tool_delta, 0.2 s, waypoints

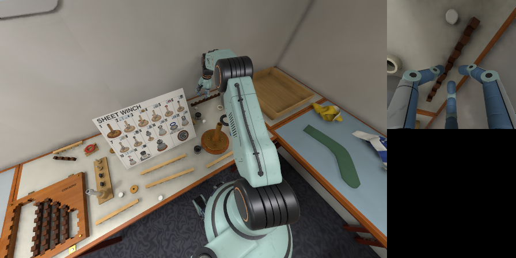R 74 633 707, -4 100 4, -45 -5 89, 30, tips 0 -23 147, 20 12 146, -20 12 147. Base. Camera 693, 0 84 55, 100 0 0

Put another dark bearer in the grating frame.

R500502507498499500501t500500500i500500500m500500500 B500500500
